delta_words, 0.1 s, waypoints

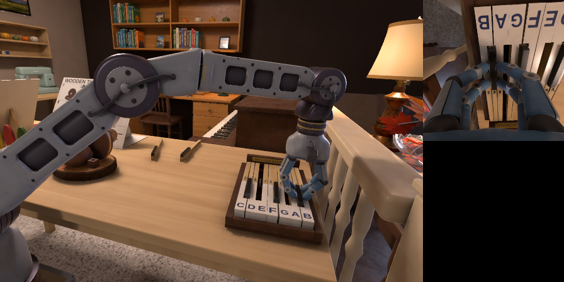R 226 283 502, 0 100 2, -97 -1 26, 13, tips 18 -15 146, 18 14 146, -18 15 146, -18 -15 147. Camera 344, 1 31 95, 100 -3 0

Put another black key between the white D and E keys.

R up 20 open 8t500495500i500506500m500505500r500494500
